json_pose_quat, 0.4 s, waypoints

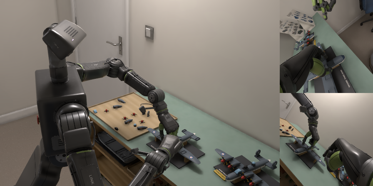R 440 -132 158, 45 46 -77, 55 54 64, 0, tips 21 44 80, 18 47 124, 6 44 74, -10 40 66, -22 38 59. L 486 29 79, -1 1 -100, -34 94 1, 23, tips 15 -20 125, 15 -74 126, 6 -43 74, -10 -40 66, -22 -39 60. Base. Camera -28 -1123 969, 28 85 -45, 95 -31 1
{"right": {"position": [0.440, -0.132, 0.158], "rotation": [0.126, 0.361, 0.868, 0.317], "gripper": 0.000, "thumb": [0.021, 0.044, 0.080], "index": [0.018, 0.047, 0.124], "middle": [0.006, 0.044, 0.074], "ring": [-0.010, 0.040, 0.066], "little": [-0.022, 0.038, 0.059]}, "left": {"position": [0.486, 0.029, 0.079], "rotation": [0.002, 0.173, -0.985, -0.003], "gripper": 0.023, "thumb": [0.015, -0.020, 0.125], "index": [0.015, -0.074, 0.126], "middle": [0.006, -0.043, 0.074], "ring": [-0.010, -0.040, 0.066], "little": [-0.022, -0.039, 0.060]}, "base": [0.000, 0.000, 0.000]}

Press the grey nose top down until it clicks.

{"right": {"position": [0.448, -0.036, 0.131], "rotation": [0.079, 0.345, 0.909, 0.218], "index": [0.018, 0.048, 0.125], "middle": [0.006, 0.044, 0.075]}, "left": {"position": [0.584, 0.065, 0.077], "index": [0.015, -0.073, 0.126], "little": [-0.021, -0.039, 0.060]}}
